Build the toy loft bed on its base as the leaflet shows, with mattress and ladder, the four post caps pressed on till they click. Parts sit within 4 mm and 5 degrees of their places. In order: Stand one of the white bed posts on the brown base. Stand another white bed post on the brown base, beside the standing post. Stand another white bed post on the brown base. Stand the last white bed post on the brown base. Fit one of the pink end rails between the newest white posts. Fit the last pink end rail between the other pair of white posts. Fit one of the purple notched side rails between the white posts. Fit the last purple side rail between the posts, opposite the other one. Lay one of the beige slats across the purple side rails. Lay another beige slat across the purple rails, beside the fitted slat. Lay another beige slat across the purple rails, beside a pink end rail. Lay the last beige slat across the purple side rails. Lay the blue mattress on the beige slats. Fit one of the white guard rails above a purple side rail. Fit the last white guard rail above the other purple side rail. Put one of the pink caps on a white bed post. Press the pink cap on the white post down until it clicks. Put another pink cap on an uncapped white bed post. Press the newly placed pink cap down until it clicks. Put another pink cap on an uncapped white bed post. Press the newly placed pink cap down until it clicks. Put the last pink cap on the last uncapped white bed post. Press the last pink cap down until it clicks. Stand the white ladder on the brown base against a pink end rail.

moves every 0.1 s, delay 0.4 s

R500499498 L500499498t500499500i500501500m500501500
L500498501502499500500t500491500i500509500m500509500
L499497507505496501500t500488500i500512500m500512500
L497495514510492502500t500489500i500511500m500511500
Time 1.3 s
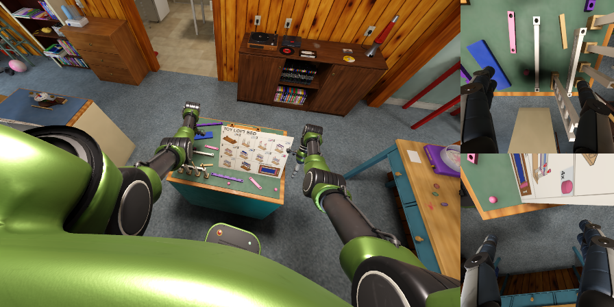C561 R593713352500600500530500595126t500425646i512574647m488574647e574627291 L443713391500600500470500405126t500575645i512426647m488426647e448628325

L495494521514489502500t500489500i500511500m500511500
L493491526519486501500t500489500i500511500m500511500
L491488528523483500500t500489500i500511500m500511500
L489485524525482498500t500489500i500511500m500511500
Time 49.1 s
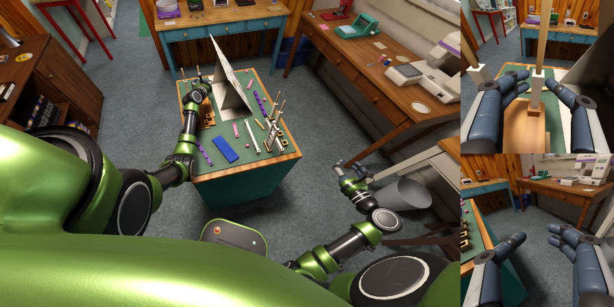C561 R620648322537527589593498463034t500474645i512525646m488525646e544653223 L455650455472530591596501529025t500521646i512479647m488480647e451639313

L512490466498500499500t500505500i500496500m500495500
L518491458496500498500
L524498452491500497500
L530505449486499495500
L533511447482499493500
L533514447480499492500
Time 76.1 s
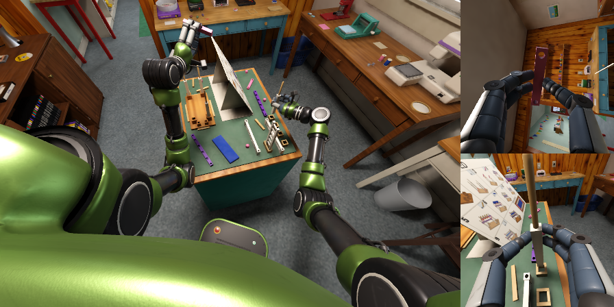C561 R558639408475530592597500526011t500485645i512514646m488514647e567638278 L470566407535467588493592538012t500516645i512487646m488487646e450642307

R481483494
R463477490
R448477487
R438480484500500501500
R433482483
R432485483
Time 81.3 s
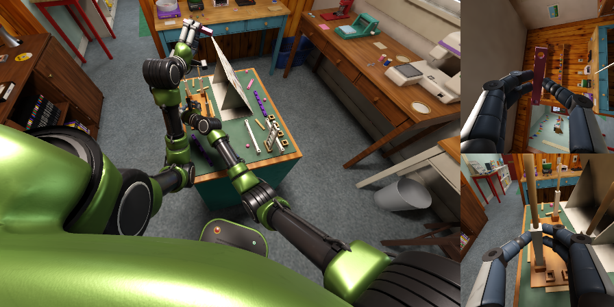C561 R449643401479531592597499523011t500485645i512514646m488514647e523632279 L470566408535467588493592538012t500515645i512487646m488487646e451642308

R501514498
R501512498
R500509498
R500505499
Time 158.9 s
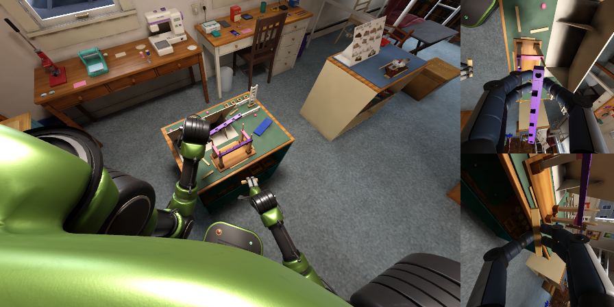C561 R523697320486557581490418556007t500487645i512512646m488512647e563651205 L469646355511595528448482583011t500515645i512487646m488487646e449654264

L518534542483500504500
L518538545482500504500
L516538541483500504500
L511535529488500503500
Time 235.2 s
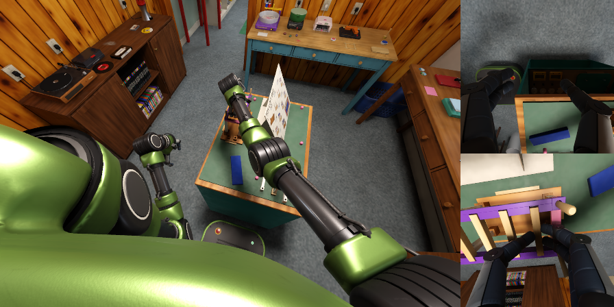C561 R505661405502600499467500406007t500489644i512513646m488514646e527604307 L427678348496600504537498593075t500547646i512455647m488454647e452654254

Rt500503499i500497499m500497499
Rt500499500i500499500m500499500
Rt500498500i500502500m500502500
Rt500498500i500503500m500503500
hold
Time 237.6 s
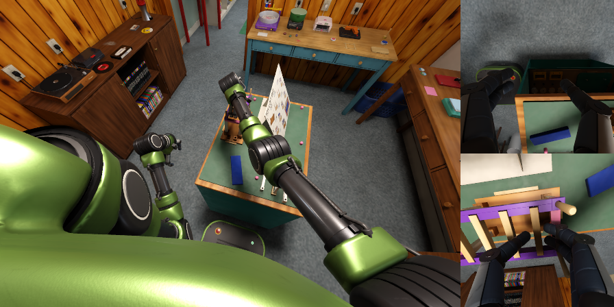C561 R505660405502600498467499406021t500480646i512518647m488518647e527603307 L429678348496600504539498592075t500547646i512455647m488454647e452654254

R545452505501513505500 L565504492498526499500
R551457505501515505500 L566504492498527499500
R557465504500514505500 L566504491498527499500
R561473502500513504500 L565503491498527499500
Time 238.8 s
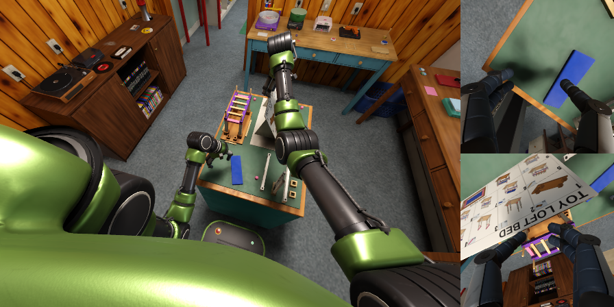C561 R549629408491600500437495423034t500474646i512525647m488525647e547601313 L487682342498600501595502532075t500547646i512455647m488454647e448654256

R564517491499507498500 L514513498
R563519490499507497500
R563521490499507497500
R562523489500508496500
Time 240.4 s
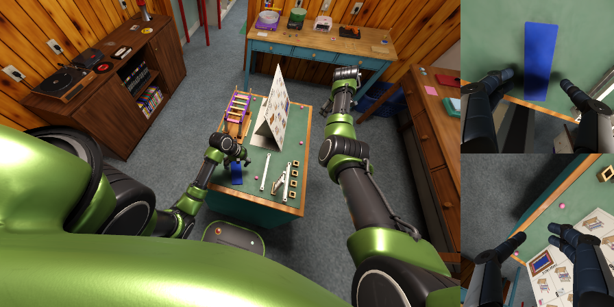C561 R624653398501600498416500446034t500474646i512525647m488525647e581603308 L506688339500600500600500505075t500547646i512455647m488454647e450654264

hold
R498499498
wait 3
R499499499 L499508499t500497500i500504500m500504500
L499517499t500498500i500502500m500502500
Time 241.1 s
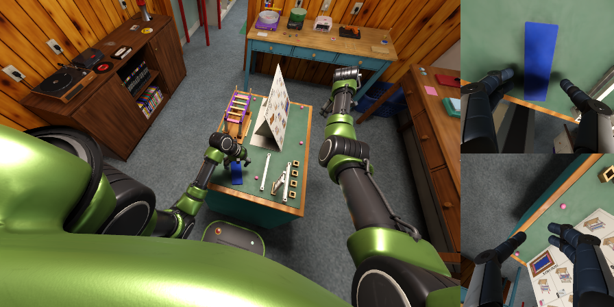C561 R624653398501600498416500446034t500474646i512525647m488525647e581603307 L506688339500600500600500505075t500547646i512455647m488454647e450654264

L499525499500500499500t500494500i500505500m500505500
L499526499t500499500i500501500m500501500
L499524499t500496500i500504500m500504500
L499521499t500500499i500500499m500501500
L499513499
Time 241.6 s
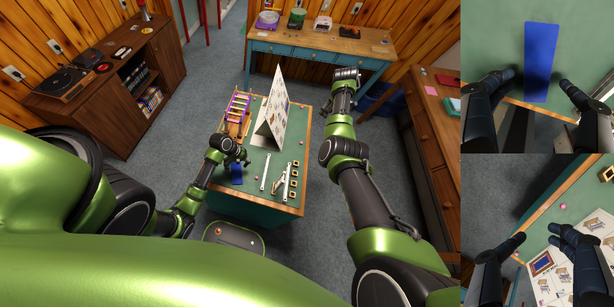C561 R624654398501600498416500446034t500474646i512525647m488525647e581603307 L506691339500600500600500505072t500545646i512457647m488456647e450654264

Lt500501500i500499500
hold
hold
hold
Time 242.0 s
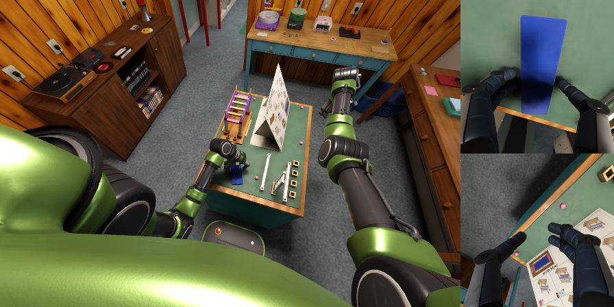C561 R624653398501600498416500446034t500474646i512525647m488525647e581603307 L506699339500600500600500505065t500541646i512460647m488459647e449654262

Lt500492500i500508500m500508500
Lt500498500i500502500m500502500
Lt500495499i500504499m500505499
Lt500491498i500507499m500508499
Lt500489498i500509499m500509499
L500500499t500490498i500508499m500509499
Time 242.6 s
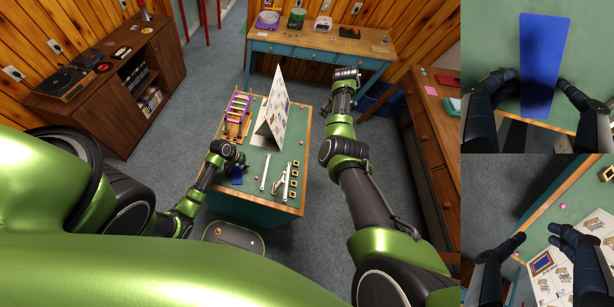C561 R624653398501600498416500446034t500474646i512525647m488525647e581603308 L506701339500600500600500505064t500541646i512460647m488460647e449654262

L500495499t500490499i500508499
L500487499
L500479500500499500500
L500475500
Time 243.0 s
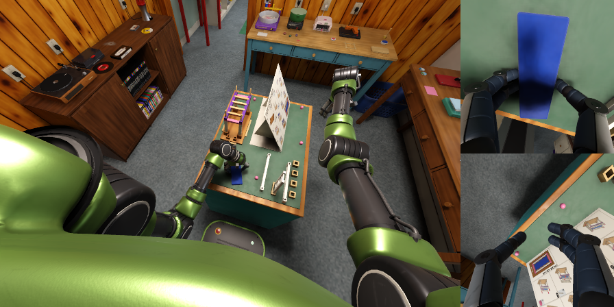C561 R624654398501600498416500446034t500474646i512525647m488525647e581603307 L506701339500600500600500505054t500536645i512464646m488465646e449654262

L501479499
L500487499
hold
hold
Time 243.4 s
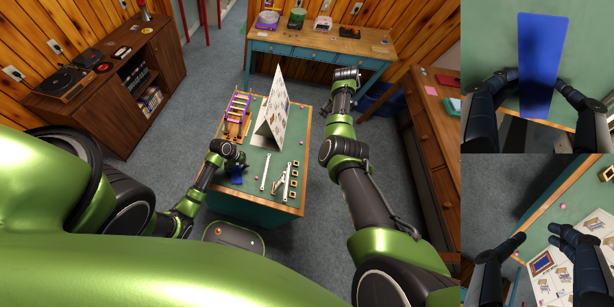C561 R624653398501600498416500446034t500474646i512525647m488525647e581603307 L506697339500600500600500505054t500535645i512465646m488465646e449654262

hold
hold
hold
hold
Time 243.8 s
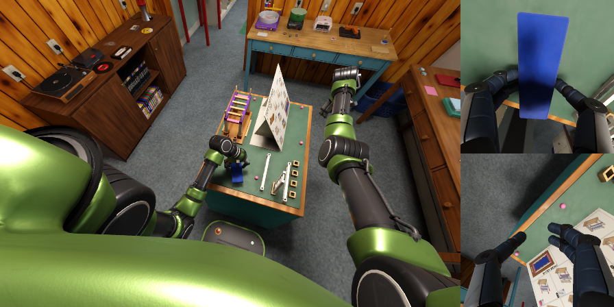C561 R624653398501600498416500446034t500474646i512525647m488525647e581603307 L506692339500600500600500506054t500535645i512465646m488465646e450654263

L501487501
L502473505
L505456511501501500500
L507445517502501500500
L509438522503501499500
L510435526503501499500
L509436530502502499500
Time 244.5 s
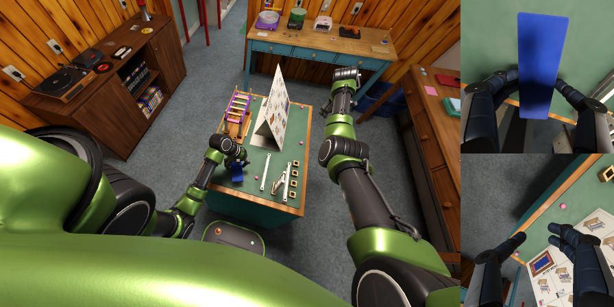C561 R624653398501600498416500446034t500474646i512525647m488525647e581603308 L507689340500600500600500506054t500535645i512465646m488465646e450654264

L509438534502502500500
L508443542502502500500
L507450549503503500500
L505460556503504499500
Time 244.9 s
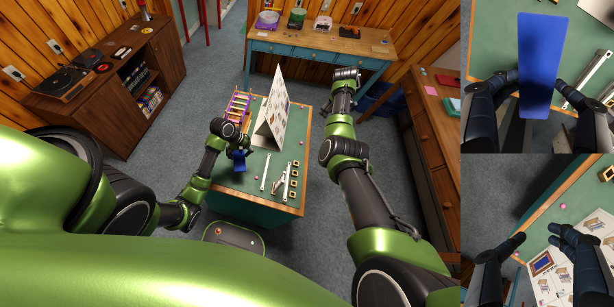C561 R624654398501600498416500446034t500474646i512525647m488525647e581603307 L509670347501600503600499504053t500535645i512465646m488465646e456653275

L503469562502504499500
L500478566502505499500
L499484569502506500500
L497488570502507502500
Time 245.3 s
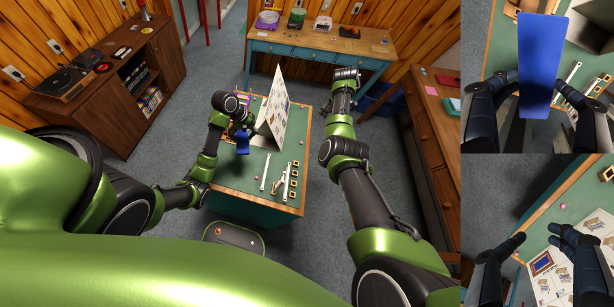C561 R624653398501600498416500446034t500474646i512525647m488525647e581603307 L512650361502600505600498502053t500535645i512465646m488465646e464646295

L495490570502509503500
L494492570501512505500
L492495569501514507500
L492502561499514506500
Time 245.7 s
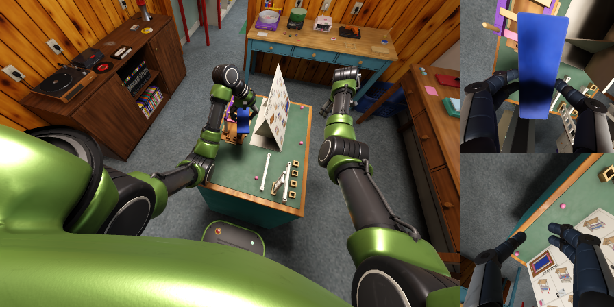C561 R624653398501600498416500446034t500474646i512525647m488525647e581603307 L513642383503600507600498496053t500535645i512465646m488465646e469636313

L492511550498513504500
L494525531496509500500
L497536514495506497500
L498541502495503496500
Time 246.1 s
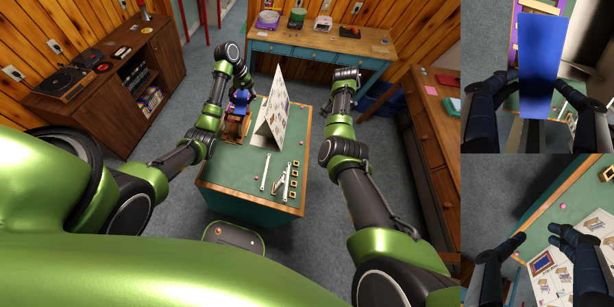C561 R624653398501600498416500446034t500474646i512525647m488525647e581604307 L512639404499600507599502485053t500535645i512465646m488465646e471619331

L499536498497502496500
L499523497
hold
L500503498
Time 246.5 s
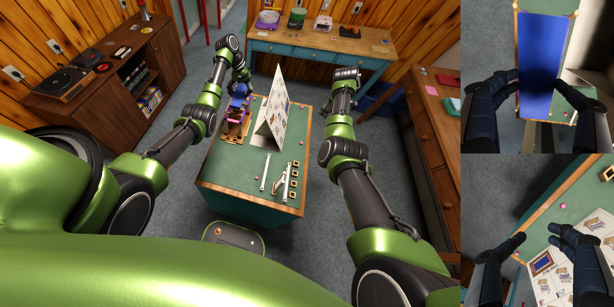C561 R624654398501600498416500446034t500474646i512525647m488525647e581604306 L510644420496600503596505472053t500535645i512465646m488465646e471603341

hold
hold
hold
hold
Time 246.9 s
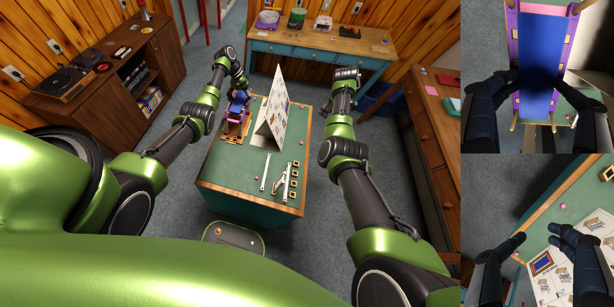C561 R624653398501600498416500446034t500474646i512525647m488525647e581604307 L510655420500600499595500470053t500535645i512465646m488465646e470603341

L499499498
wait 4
L499498497
hold
hold
hold
L500502497
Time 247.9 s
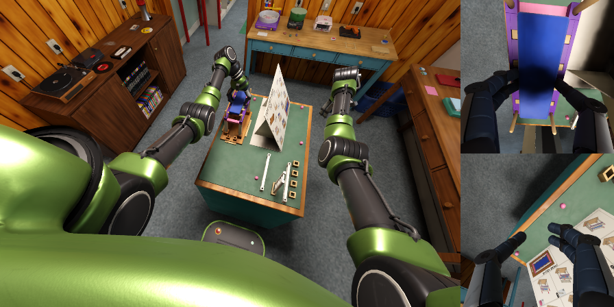C561 R624653398501600498416500446034t500474646i512525647m488525647e581604307 L510656420500600500595500470053t500535645i512465646m488465646e470603341

L501505496501500501500
L501507496
L500507497
hold
L499502498
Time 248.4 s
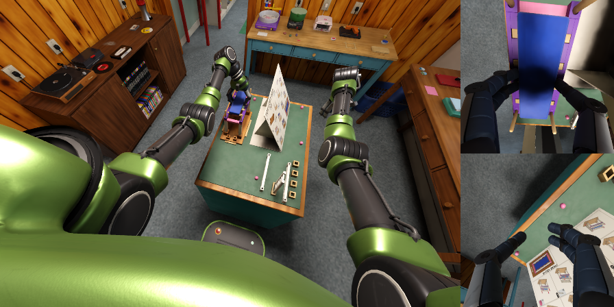C561 R624653398501600498416500446034t500474646i512525647m488525647e581604307 L509656420500600500595500470053t500535645i512465646m488465646e470603341

hold
hold
hold
Lt500495500i500504500m500504500
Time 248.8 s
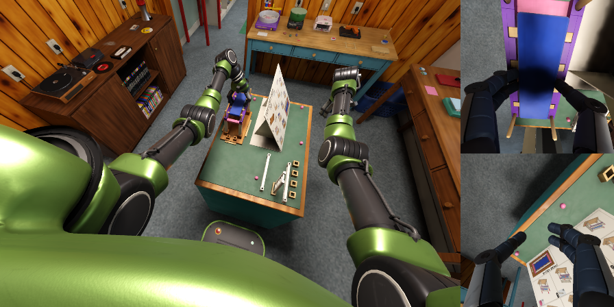C561 R624653398501600498416500446034t500474646i512525647m488525647e581604307 L510658419499600500595501469053t500535645i512465646m488465646e470605340

Lt500499500i500501500m500501500
Lt500501500i500499500m500499500
Lt500503500i500497500m500497500
Lt500504500i500496500m500496500
Lt500506500i500495500m500495500
Lt500504500i500497500m500497500
Lm500498500
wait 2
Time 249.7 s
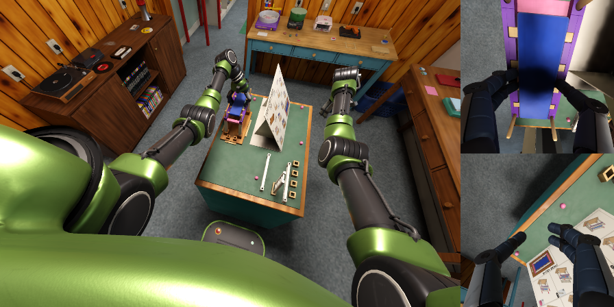C561 R624653398501600498416500446034t500474646i512525647m488525647e581604307 L510658419499600500595501470060t500538645i512462646m488462646e470605340

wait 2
L500488498
L501476497t500496500i500504500m500504500
L506464493501500500500t500488500i500512500m500512500
L512459487502499500500t500488500i500512500m500512500
L522457478503498500500t500488500i500512500m500512500
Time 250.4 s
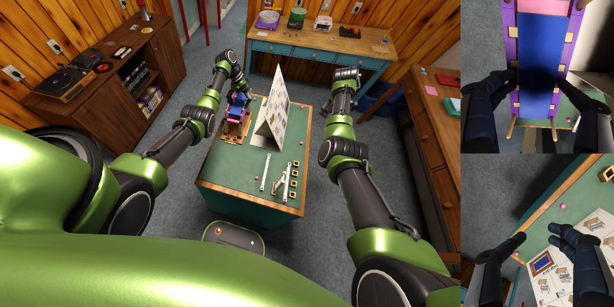C561 R624653398501600498416500446034t500474646i512525647m488525647e581604307 L510658419499600500595501470066t500542645i512459646m488459646e470605340

L532457471503496499500t500498500i500501500m500501500
L539459464504495499500t500495499i500504499m500504499
L543461461504495499500t500498500i500501500m500502500
L544466458504496499500t500496500i500503500m500504500
